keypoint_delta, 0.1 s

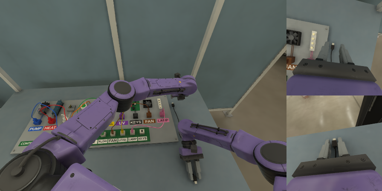R 233 675 129, 10 50 -86, -99 1 -11, 26. L 205 598 550, -3 88 47, 100 0 7, 36. Base. Camera 695, 0 73 68, 100 0 0

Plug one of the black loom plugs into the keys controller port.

R500503500501500500501500500 L500500500 B500500500
